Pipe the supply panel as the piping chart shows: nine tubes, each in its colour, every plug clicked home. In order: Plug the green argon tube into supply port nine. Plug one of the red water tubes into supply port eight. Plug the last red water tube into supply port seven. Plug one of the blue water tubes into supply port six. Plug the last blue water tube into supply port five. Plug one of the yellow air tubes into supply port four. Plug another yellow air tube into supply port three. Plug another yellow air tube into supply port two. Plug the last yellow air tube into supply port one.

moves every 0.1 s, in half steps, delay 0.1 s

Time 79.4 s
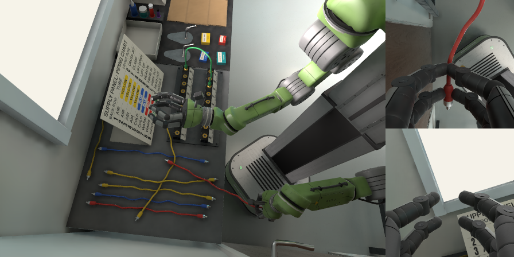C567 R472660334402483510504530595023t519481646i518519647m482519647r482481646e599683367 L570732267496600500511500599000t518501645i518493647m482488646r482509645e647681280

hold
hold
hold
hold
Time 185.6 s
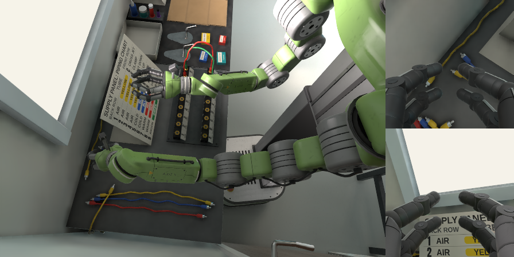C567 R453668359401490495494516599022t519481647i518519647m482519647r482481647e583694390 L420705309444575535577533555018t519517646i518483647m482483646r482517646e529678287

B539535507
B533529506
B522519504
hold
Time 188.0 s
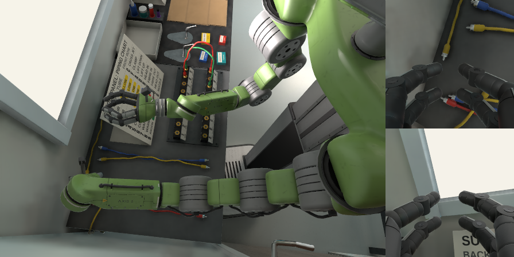C567 R435667338401490494492517598022t519481647i518519647m482519647r482481647e565694372 L408717289470591527595526517018t519517646i518483647m482483646r482517646e504669271

R500496503497500500500 L527518504479528487500
R501496504 L530518504479528487500
R501494504497502500500 L533516504480528486500
L534516503480528486500
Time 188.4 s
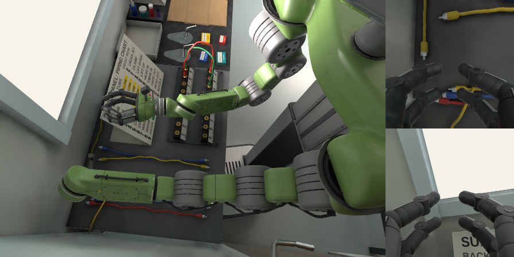C567 R434667338401491494492519598022t519481647i518519647m482519647r482481647e565694372 L414722289484597518598518494018t519517646i518483647m482483646r482517646e501666274

R501496501 L537516503479528487500
R500496503499500501500 L540514503479528487500
R500496503 L535510501483524489500
R501496501 L527506501487518490500
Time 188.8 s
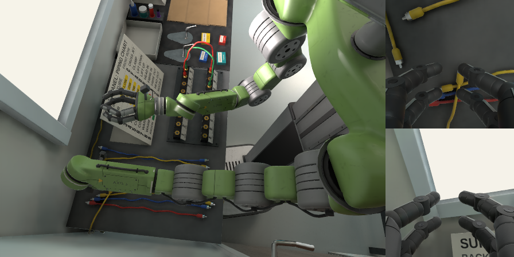C567 R434666339401491495493520598022t519481647i518519647m482519647r482481647e565694371 L421726290495600506596506472018t519517646i518483647m482483646r482517646e501665278

R501498501499502499500 L516502499493510496500
hold
R501498499500500500500 L503500500
hold
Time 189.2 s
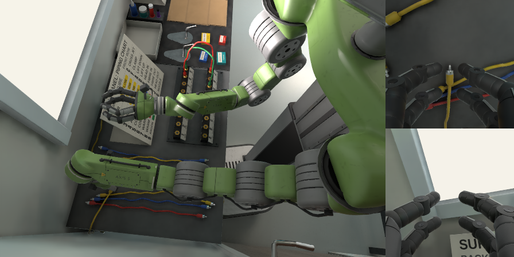C567 R434666339400491496494521598022t519481647i518519647m482519647r482481647e564694371 L425727289500600500593500464018t519517646i518483647m482483646r482517646e502666279

hold
L501516499
L503534497500502500500
L503546494499502499500
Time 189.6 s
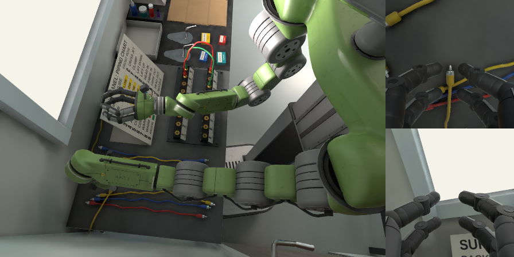C567 R434666339401491496494521598022t519481647i518519647m482519647r482481647e564694371 L424728290500600500593500464018t519517646i518483647m482483646r482517646e502665279

L503544494
L503536497
L504526499
L503518500
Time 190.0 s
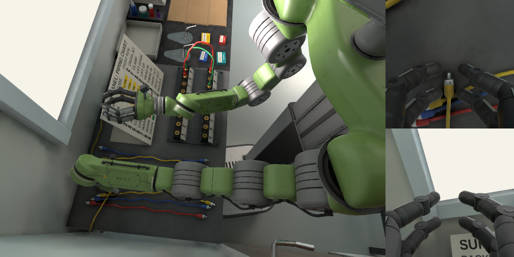C567 R434666339400491496494521598022t519481647i518519647m482519647r482481647e564694371 L425738289501600500593499463018t519517646i518483647m482483646r482517646e501666279

L503514500
hold
hold
Lt500498500i500502500m500502500r500498500
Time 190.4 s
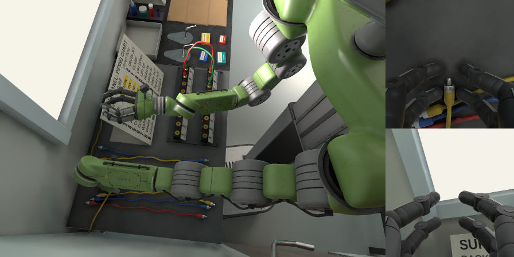C567 R434666339401491496494521598022t519481647i518519647m482519647r482481647e564694371 L425741289500600500593500463018t519517646i518484646m482483646r482517646e500666279

Lt500496500i500505500m500505500r500495500
hold
Lt500496500i500505500m500505500r500495500
Lt500496500i500505500m500500501r500500501
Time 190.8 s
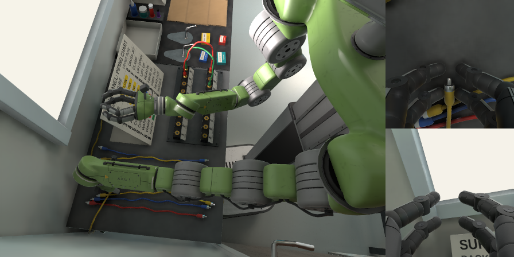C567 R434666339401491496494521598022t519481647i518519647m482519647r482481647e564694371 L425741289500600500593500463010t519514646i518487646m482486647r482514647e500666279

Lt500496500i500505500m500499500r500501500
Lt500496500i500505500r500500499
Lt500496500i500505500
Lt500496500
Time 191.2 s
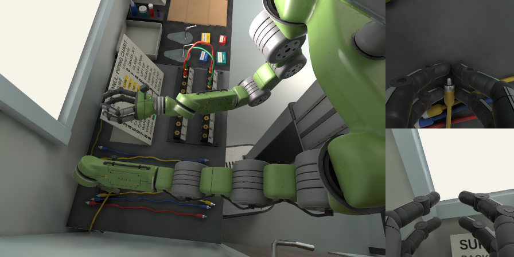C567 R434666339401491496494521598022t519481647i518519647m482519647r482481647e564694371 L425741289500600500593500463000t519509646i518493646m482486647r482514646e500666279

Lt500496500
Lt500498499i500504498m500505499r500496499
Lt500495497i500509495m500510496r500491497
Lt500488493i500520489m500521491r500480491
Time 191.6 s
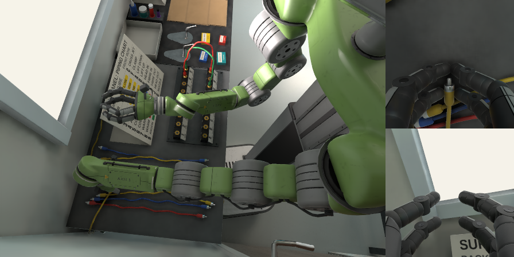C567 R434666339401491496494521598022t519481647i518519647m482519647r482481647e564694371 L425741289500600500593500463000t519507647i518494647m482486647r482513646e500666279

Lt500482489i500528483m500528485r500472485
hold
Li500526484
hold
Lr500474486
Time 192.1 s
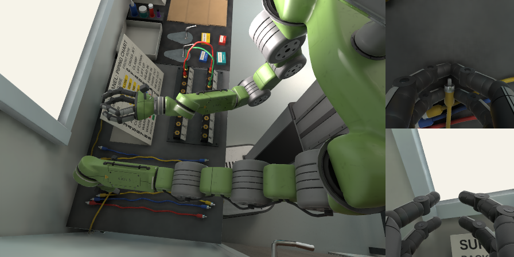C567 R434666339401491496494521598022t519481647i518519647m482519647r482481647e564694371 L425741289500600500593500463000t519506645i518496645m482488646r482512646e500666279

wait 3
Lt500486492i500522486m500523488r500477488
L504498499t500493496i500513493m500514494r500486494
Lt500501500i500502499m500504499r500496499
Lt500501499i500500499m500503499r500497499
hold
Li500501499
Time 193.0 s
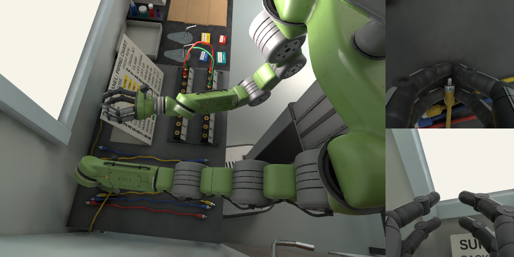C567 R434666339401491496494521598022t519481647i518519647m482519647r482481647e564694371 L425741289500600500593500463000t519509645i518495645m482487646r482513646e501666279

hold
Lt500492496i500512494m500515493r500485493
L504498501t500484492i500522487m500525487r500475487
L507492507
L510488513500502500500t500492497i500511495m500515494r500485494
L514490520500506500500t499500500i500501500m500505499r500495499
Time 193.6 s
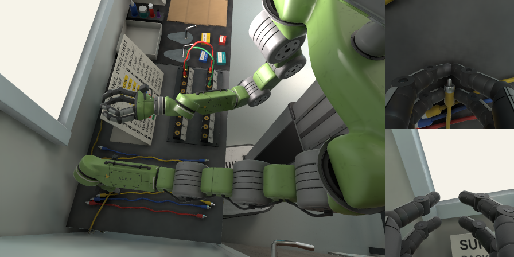C567 R434666339401491496494521598022t519481647i518519647m482519647r482481647e564694371 L425740289500600500593500463000t519507644i518496644m482488645r482512645e501667279

L518496524500506500500t500502500i500499500m500503499r500497499
L521498524500506500500i500499500
L521498524500506500500
L521498524500508500500t500494497i500509496m500513495r500487495
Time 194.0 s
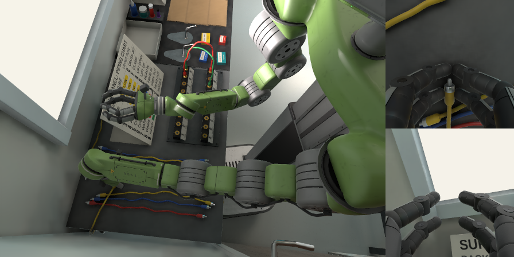C567 R434666339401491496494521598022t519481647i518519647m482519647r482481647e564694371 L429739294500600500591500459000t519509645i518495645m482487646r482513646e504670281

L518498524500508500500t500486493i500519489m500523489r500477489
L520500525501506499500t500483491i500523485m500528485r500472485
L520500525501506499500t500490495i500515492m500520491r500480491
L521498524500506500500t500498499i500505498m500510496r500490496
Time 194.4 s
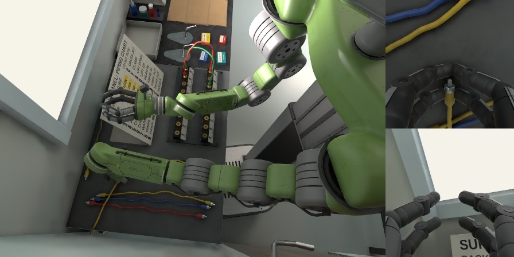C567 R434666339401491496494521598022t519481647i518519647m482519647r482481647e564694371 L433739300501600500589499454000t519507644i518497644m482489646r482512646e507672283

L520500520500506500500t500503501i500497501m500502499r500497499
L517502517500506500500m500503499
L511504511
L506502506500502500500t500494497i500509496m500513495r500487495
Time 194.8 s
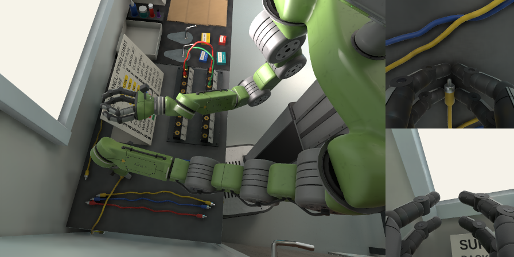C567 R434666339401491496494521598022t519481647i518519647m482519647r482481647e564694371 L436740304500600500587499450000t519510645i518494645m482487646r482513646e510675285

Lt500486493i500520489m500523489r500477489
Lt500483491i500524486m500527485r500472485
L501498499t500490495i500515492m500520490r500480490
Lt499497499i500505498m500510496r500490496
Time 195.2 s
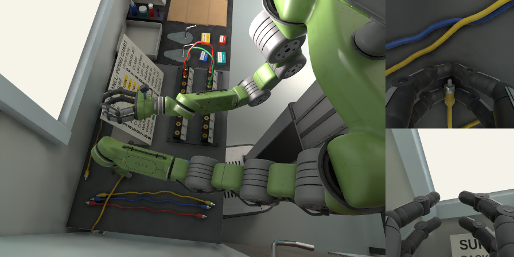C567 R434666339401491496494521598022t519481647i518519647m482519647r482481647e564694371 L436740304501600500587499450000t519507644i518497644m482489645r482512646e511675285

Lt499502501i500497501m500502499r500497499
Lt500502501i500497501
Lm500503499
Lt500503500i500497501m500503499r500497499
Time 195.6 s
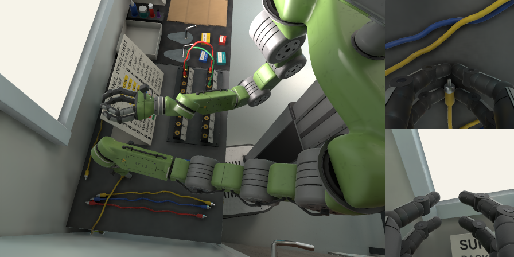C567 R434666339401491496494521598022t519481647i518519647m482519647r482481647e564694371 L436740304501600500587499450000t518510645i518494645m482487646r482513646e511675285

Lt500507501i500491502m500499500r500501500
Lt500511501i500486502m500495500r500505500
Lt500509501i500487501m500494500r500505500
Lt500505501m500495501r500505501
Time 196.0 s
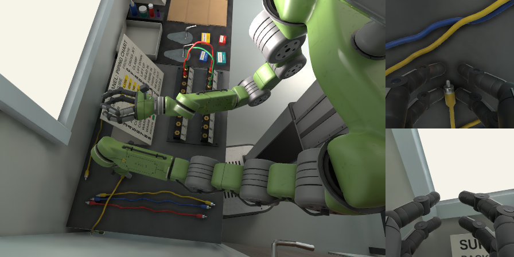C567 R434666339401491496494521598022t519481647i518519647m482519647r482481647e564694371 L436740304501600500587499450018t519518646i518484647m482484646r482516646e511675285

Li500497500r500502500
L503486500t500499500r500501500
L501472499t500499500i500501500
L497462492
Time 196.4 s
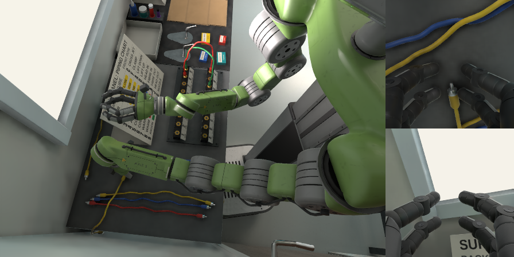C567 R434666339401491496494521598022t519481647i518519647m482519647r482481647e564694371 L436738304500600500587499450025t519521646i518479647m482481647r482519646e511675285

L493462479499500501500
L484464470497500503500t500499500i500501500
L482468465494500503500
L483472466494500503500e487492493
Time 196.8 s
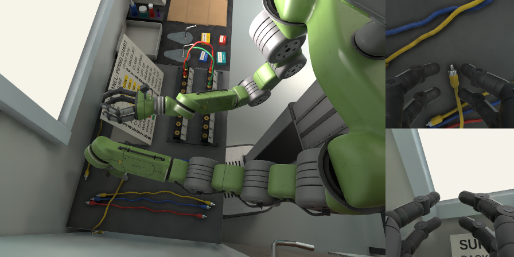C567 R434666339401491496494521598022t519481647i518519647m482519647r482481647e564694371 L433731300499600498587500450023t519520646i518480647m482481647r482519646e510673284

Re496502499 L487478473496500501500e487496493
L491486483
L496490493499500501500
hold
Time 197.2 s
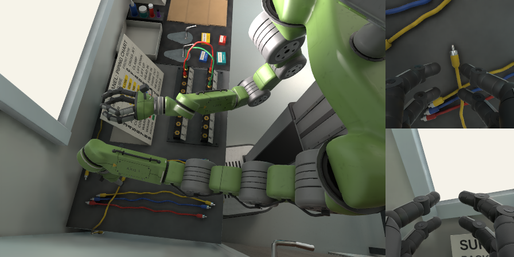C567 R434666339401491496494521598022t519481647i518519647m482519647r482481647e564694371 L430727295498600496587500450022t519519646i518481646m482481647r482519646e507672283

hold
L507518493500488500500
L510536484500476500500
L511546480500472500500
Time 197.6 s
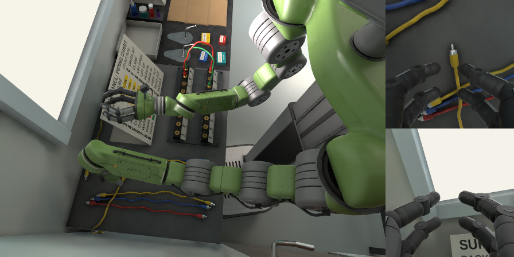C567 R434666339401491496494521598022t519481647i518519647m482519647r482481647e564694371 L431730294498600495589500455022t519519646i518481646m482481647r482519646e508672282

L508544483500474503500
L507536490500484503500
L504528496
L503522500
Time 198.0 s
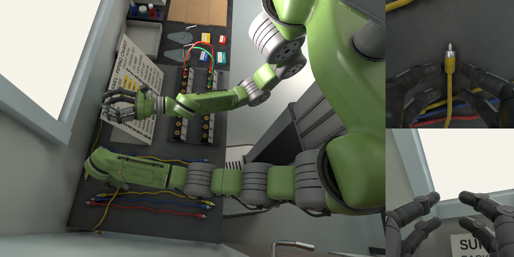C567 R434666339401491496494521598022t519481647i518519647m482519647r482481647e564694371 L432738291498600495595500469022t519519646i518481646m482481647r482519646e510675281

L503516500500500500500
L503508500
hold
Lt500496501i500504501m500506500r500495500
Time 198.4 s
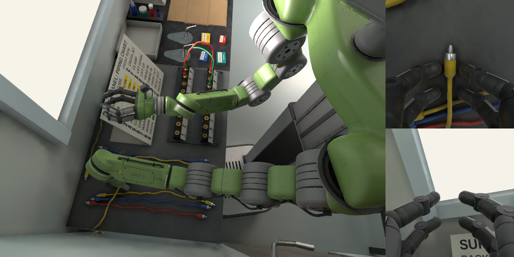C567 R434666339401491496494521598022t519481647i518519647m482519647r482481647e564694371 L432740291498600495595500469022t519519646i518482646m482481647r482519646e509675281

hold
Lm500506499
Lt500495500i500505500m500506500r500495500
Lt500494500i500506500m500506500r500495500
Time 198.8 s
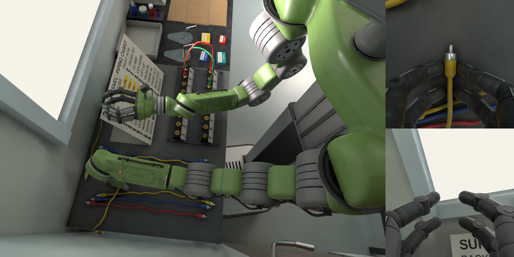C567 R434666339401491496494521598022t519481647i518519647m482519647r482481647e564694371 L432740291498600496595500469016t519517647i518484647m482486647r482514646e509675281

Li500506500r500495500
Lt500499500i500501500m500506500r500495500
Lm500506499r500495500
Lm500506499r500495500
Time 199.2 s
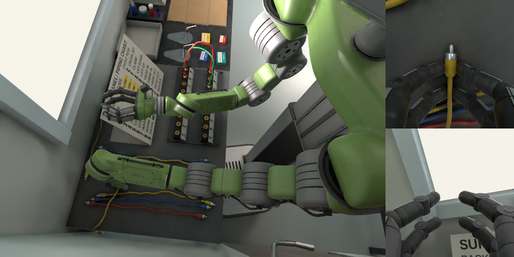C567 R434666339401491496494521598022t519481647i518519647m482519647r482481647e564694371 L432740291498600496595500469011t519514647i518487647m482492647r482509647e509675281

Lm500507499r500494499
Lr500493499
Lt500498499i500502499m500504498r500496498
Lt500485493i500521490m500523487r500477487
